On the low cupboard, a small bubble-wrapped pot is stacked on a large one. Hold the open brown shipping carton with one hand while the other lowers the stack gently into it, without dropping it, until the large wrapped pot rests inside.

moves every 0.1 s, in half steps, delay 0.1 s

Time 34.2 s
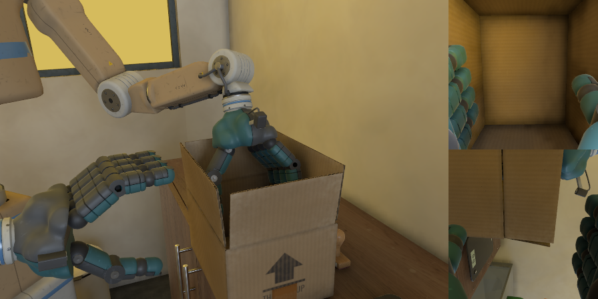C518 R468567372587513547511401506146t500412680i543584684m514584684r486584684l457584684e335550376 L511574411512593466406500466134t500580681i543421684m514421684r486421684l457421684e434531475

L501398496
L496396505498502499500
L489400522
L480410546497500500500
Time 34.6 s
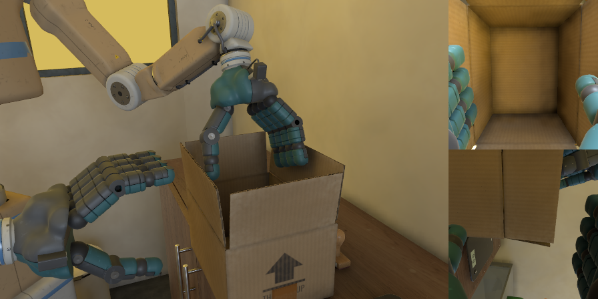C518 R468567372587513547511401506146t500412680i543584684m514584684r486584684l457584684e335550376 L511552411513593465406501467137t500582681i543420683m514420683r486420683l457420683e441526477

L476426566
L473440582
L472456589
L474472596499500502500
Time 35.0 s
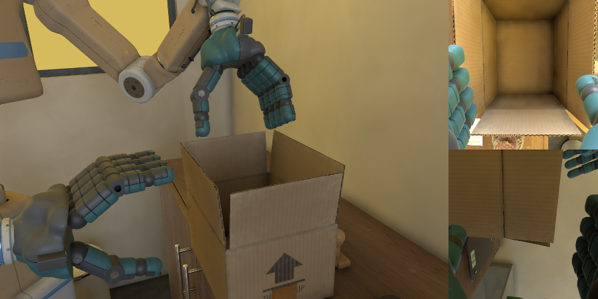C518 R468567372587512547511401506146t500412680i543584684m514584684r486584684l457584684e335550376 L506538426514592464406501466137t500583681i543420683m514420683r486420683l457420683e444523495

L478488601
L483510601
L487530596
L491546589
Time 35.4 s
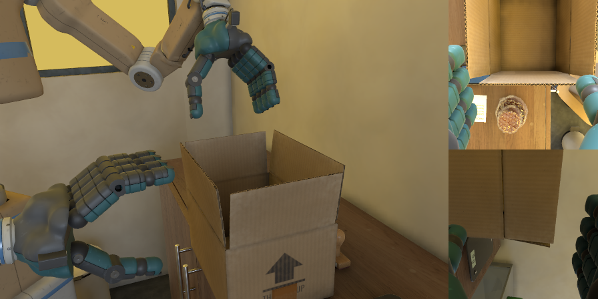C518 R468566372587513547511401506146t500412680i543584684m514584684r486584684l457584684e335550376 L502538448514592463406501466137t500583681i543420683m514420683r486420683l457420683e439518522

L492556582
L491564576
L489568572
L486572569502498501500
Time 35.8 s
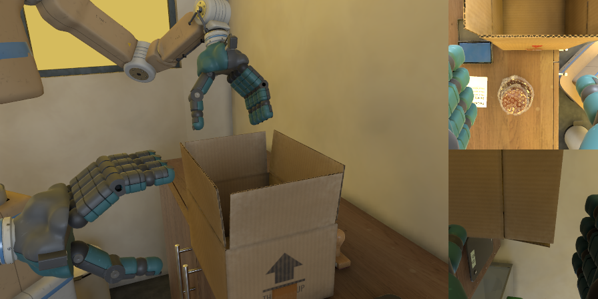C518 R468567372587513547511401506146t500412680i543584684m514584684r486584684l457584684e335550376 L500551466513592463406500467137t500583681i543420683m514420683r486420683l457420683e428516540

L489570563
L489564556
L490554546
L492542535
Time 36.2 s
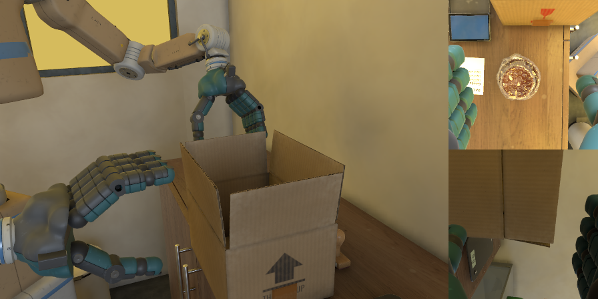C518 R468566372587513547511401506146t500412680i543584684m514584684r486584684l457584684e335550376 L498567480512592463406499466137t500583681i543420683m514420683r486420683l457420683e420516546

L492530525
L495512512
L497500503
hold
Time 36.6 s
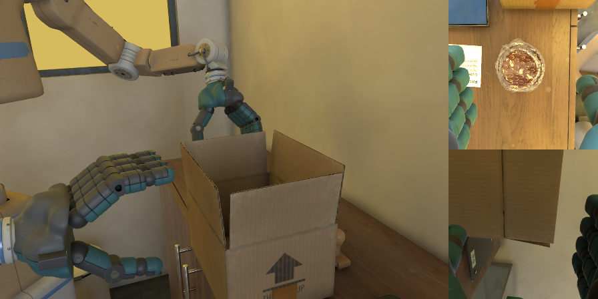C518 R468566372587513547511401506146t500412680i543584684m514584684r486584684l457584684e335550376 L498573484513592463406499466137t500583681i543420683m514420683r486420683l457420683e417516548

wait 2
L496498499i500501500m500501500r500501500l500501500
L498512499t500496500i500505500m500505500r500505500l500505500
L500528497i500505500m500505500r500505500l500505500
L501542493t500496500i500504500m500504500r500504500l500504500
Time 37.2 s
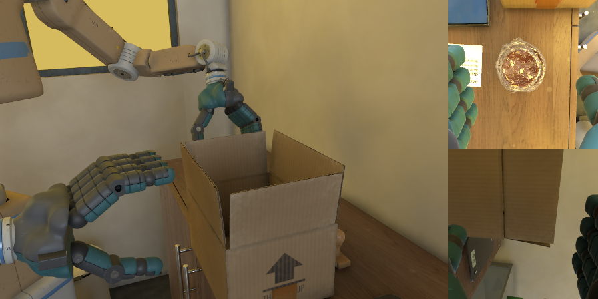C518 R468566372587513547511401506146t500412680i543584684m514584684r486584684l457584684e335550376 L498576484513592464406499466133t500581681i543423683m514423683r486423683l457423683e417519546

L502554491t500499500i500501500m500501500r500501500l500501500
L502564486501498498500t500493501i500504501m500504501r500504501l500504501
L502568486t500499500i500501500m500501500r500501500l500501500
L500562487t500495500i500503500m500503500r500503500l500503500
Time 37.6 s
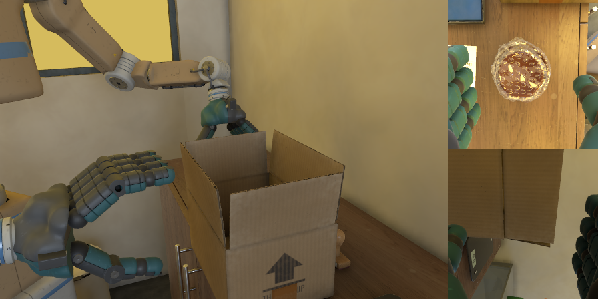C518 R468567372587513547511401506146t500412680i543584684m514584684r486584684l457584684e335550376 L499589482513592464406499466125t500577681i543426684m514426684r486426684l457426684e415527537

L499552489t500501499i500499500m500499500r500499500l500499500
L501540490
L501530493
L500522494
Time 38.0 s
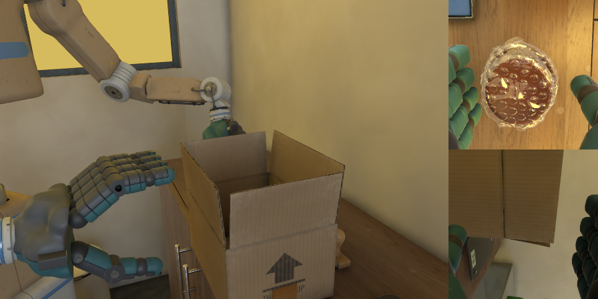C518 R468567372587513547511401506146t500412680i543584684m514584684r486584684l457584684e335550376 L500601480513592464406500465125t500576681i543426684m514426684r486426684l457426684e414532530

L497516497
L497508497
hold
hold
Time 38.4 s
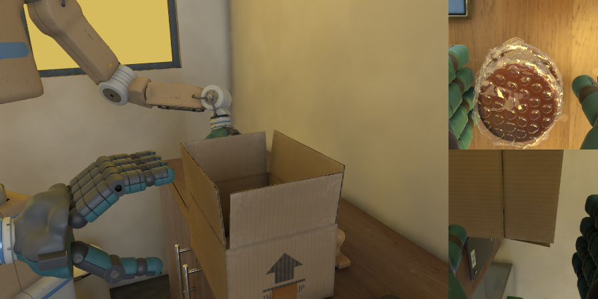C518 R468567372587513547511401506146t500412680i543584684m514584684r486584684l457584684e335550376 L500605479513592464406500465126t500577680i543426684m514426684r486426684l457426684e414533529

Lt500497500i500502500m500502500r500502500l500502500
Lt500495500i500504500m500504500r500504500l500504500
Lt500495500i500504500m500504500r500504500l500504500
Lt500495500i500505500m500505500r500505500l500505500
Lt500495500i500505500m500505500r500505500l500505500
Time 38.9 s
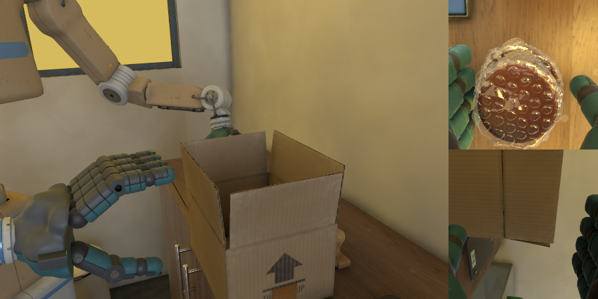C518 R468567372587513547511401506146t500412680i543584684m514584684r486584684l457584684e335550376 L500605479513592464406500465118t500573680i543430684m514430684r486430684l457430684e414533529

Lt500495500i500505500m500505500r500505500l500505500
Lt500495500i500505500m500505500r500505500l500505500
Lt500494500i500505500m500505500r500499500l500505500
Lt500494500i500505500m500505500r500499500l500505500
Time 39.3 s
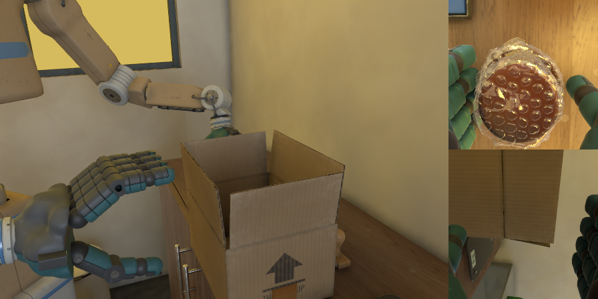C518 R468567372587513547511401506146t500412680i543584684m514584684r486584684l457584684e335550376 L500605479513592464406500465108t500568680i543435684m514435684r486435684l457435684e414533529

Lt500494500i500505500m500505500l500505500
Lt500494500i500505500m500505500l500505500
Lt500499500i500505500m500505500l500505500
Lm500501500
Li500505500l500505500
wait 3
Lt500494500i500502500m500502500r500502500l500502500
Lt500484500i500506500m500506500r500506500l500506500
Lt500474498i500511500m500511500r500511500l500511500
Lt500472498i500512500m500512500r500512500l500512500
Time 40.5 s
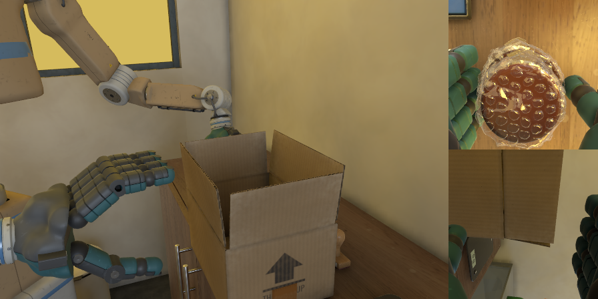C518 R468567372587513547511401506146t500412680i543584684m514584684r486584684l457584684e335550376 L500605479513592464406500465101t500563680i543437683m514437683r486437683l457437683e414533529

Lt500471498i500513500m500514500r500514500l500513500
Lt500472498
Ll500513500
Li500513500
L498492499
L498478499
L498460499
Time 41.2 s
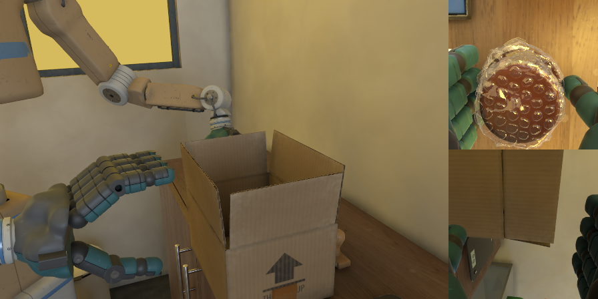C518 R468567372587513547511401506146t500412680i543584684m514584684r486584684l457584684e335550376 L500603479513592464406500465099t500562680i543437683m514437683r486437683l457437683e414533529

L498446496
L498432493
L501416490
L503406484
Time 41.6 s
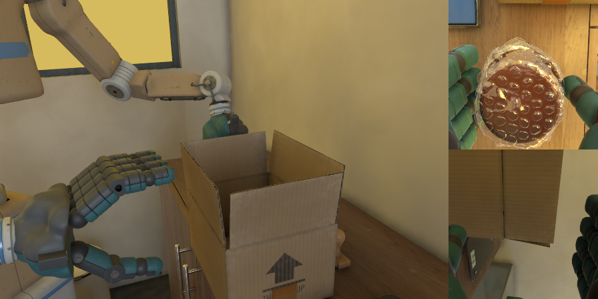C518 R468566372587513547511401506146t500412680i543584684m514584684r486584684l457584684e335550376 L500590478514592464406500465099t500562680i543437683m514437683r486437683l457437683e416528534

L503402481
L504396480
L506394477
R498496499 L508396475
